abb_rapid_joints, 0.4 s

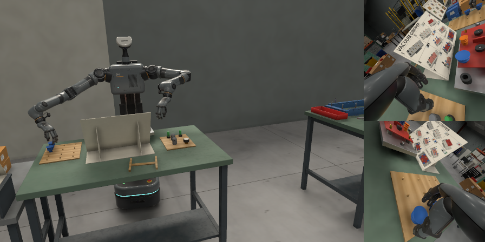R joints 29 58 -14 56 93 -73 -69, 583 -514 63, 0 0 -100, 65 76 0, 61, tips 16 8 124, 27 85 125, 6 85 125, -13 40 67. L joints 42 77 -48 111 77 -48 8, 602 252 183, 1 0 -100, -82 58 -1, 38, tips 17 -20 124, 26 -74 125, 6 -74 125, -13 -41 66. Torso joints 707. Base. Camera 2417 166 692, -95 12 -29, 13 99 -4
T_ROB_R: MoveAbsJ [29.2,57.9,-13.7,56.1,93.0,-72.9,-68.7], vmax, fine, tool0;
T_ROB_R: g_MoveTo 60.6;
T_ROB_R: Set_thumb [16.4,8.1,123.8];
T_ROB_R: Set_index [27.1,85.2,124.7];
T_ROB_R: Set_middle [5.6,85.3,124.6];
T_ROB_R: Set_ring [-13.1,40.3,66.7];
T_ROB_L: MoveAbsJ [42.4,77.3,-47.7,110.9,76.6,-47.8,8.1], vmax, fine, tool0;
T_ROB_L: g_MoveTo 38.0;
T_ROB_L: Set_thumb [16.9,-19.7,123.9];
T_ROB_L: Set_index [26.0,-74.2,124.8];
T_ROB_L: Set_middle [5.6,-74.3,124.7];
T_ROB_L: Set_ring [-13.1,-40.6,66.4];
Set_torso [706.8];
Set_base [0.0,0.0,0.0];

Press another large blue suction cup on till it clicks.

T_ROB_R: MoveAbsJ [29.0,56.0,-13.7,53.6,92.7,-71.4,-71.3], vmax, fine, tool0;
T_ROB_R: g_MoveTo 60.4;
T_ROB_R: Set_thumb [16.5,8.2,123.8];
T_ROB_R: Set_index [27.2,84.9,125.0];
T_ROB_R: Set_middle [5.6,85.6,125.0];
T_ROB_R: Set_ring [-13.2,40.4,66.1];
T_ROB_L: MoveAbsJ [42.4,77.3,-47.7,111.0,76.6,-47.8,8.2], vmax, fine, tool0;
T_ROB_L: g_MoveTo 37.9;
T_ROB_L: Set_thumb [16.9,-19.8,123.9];
T_ROB_L: Set_index [26.5,-74.2,124.8];
T_ROB_L: Set_middle [5.6,-74.2,124.7];
T_ROB_L: Set_ring [-13.2,-40.6,66.5];
